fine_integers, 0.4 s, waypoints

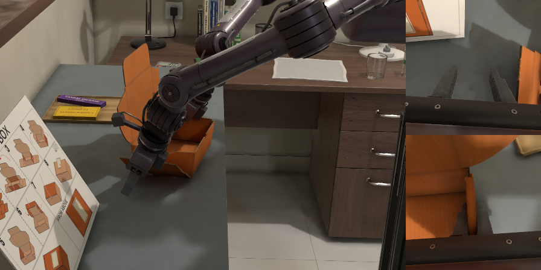R 567 -67 33, 52 -8 -85, -14 -99 0, 8. L 611 324 63, 41 -18 -89, -14 -98 14, 50. Base. Camera 349 1621 739, 7 -92 -39, -100 -9 2
56740,-6732,3315,29747,-2139,8458,832,61111,32448,6330,29000,-1618,6479,4950,0,0,0

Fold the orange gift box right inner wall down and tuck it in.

56722,-6532,1915,29796,-2140,8315,766,61111,32448,6330,29000,-1620,6480,4950,1,-3,-2
